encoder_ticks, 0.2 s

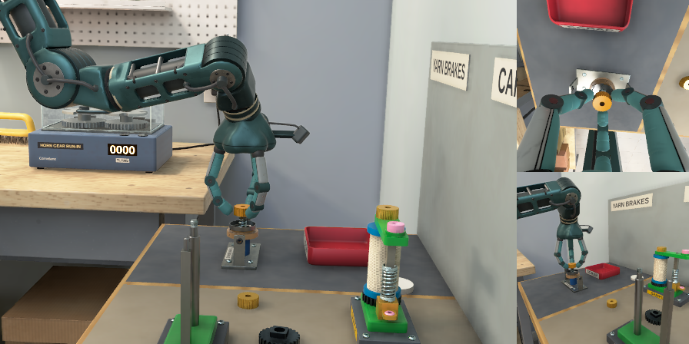R joints 34 21 84 39 -93 109, 473 -188 89, 0 0 -100, -74 -67 0, 33, tips 0 -25 153, 21 12 152, -21 12 152. Torso joints 811. Camera 105 -1197 365, 36 91 -20, 93 -36 3
2440,2282,3002,2487,991,3291,33,0,-25,153,21,12,152,-21,12,152,811

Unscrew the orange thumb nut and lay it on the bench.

2411,2223,3093,2363,1157,3597,33,0,-25,153,20,12,152,-20,12,153,811
